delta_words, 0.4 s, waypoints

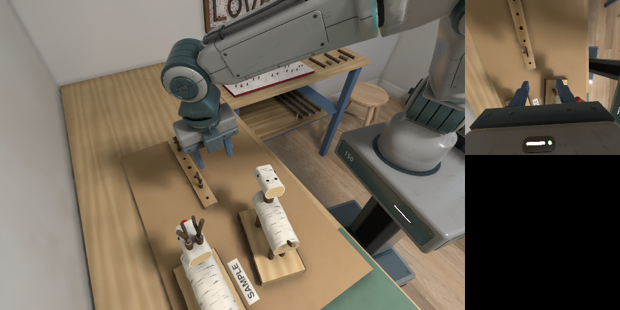R -37 395 371, 11 98 16, 91 -16 38, 56. Camera 619, 0 72 69, 100 -1 0

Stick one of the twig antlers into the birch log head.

R left 68 down 84 away 45 tipnear 2 ccw 4 tipright 9
